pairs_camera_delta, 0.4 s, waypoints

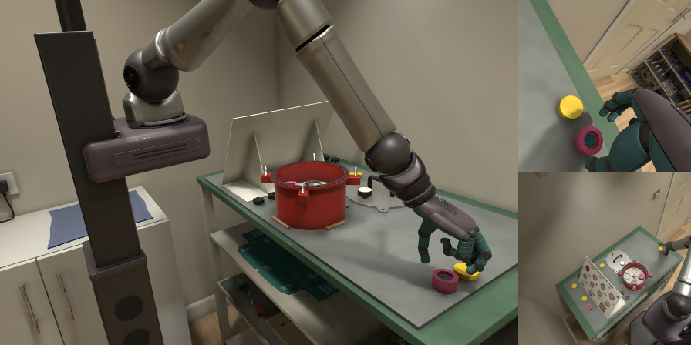R 351 164 662, 8 94 33, 89 8 -45, 59, tips 15 10 124, 24 84 126, 6 83 125, -10 40 66, -21 39 59. Base. Camera 471, -8 -94 -33

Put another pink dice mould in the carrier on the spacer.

position x=+2 y=+23 z=+8 rotation rx=-0.1 ry=-0.1 rz=+0.0 grip=-13 thumb thumb_x=+0 thumb_y=+7 thumb_z=+0 index index_x=+0 index_y=-7 index_z=+0 middle middle_x=+0 middle_y=-7 middle_z=+0 ring ring_x=+0 ring_y=+0 ring_z=-1 little little_x=+1 little_y=+0 little_z=+0 | base forward=+0 left=+0 turn_left=+0.0
